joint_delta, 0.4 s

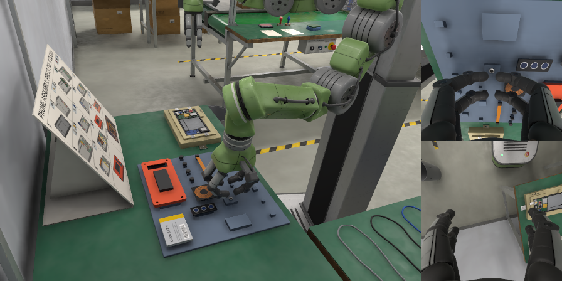R joints 6 -23 95 46 106 163 10, 472 -240 213, 0 0 -100, 0 100 0, 126, tips 18 -74 147, 18 74 147, -18 74 147, -18 -74 147. L joints 31 -5 30 81 134 139 -68, 426 371 23, 3 -12 -99, 97 24 0, 10, tips 18 13 131, 18 -13 131, -18 -13 131, -18 13 131. Torso joints 747. Camera 558 938 537, -12 -83 -54, -99 12 5

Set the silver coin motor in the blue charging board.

R500499500500500500500500 L501499497501501494503501t500501500i500500500m500500500r500501500
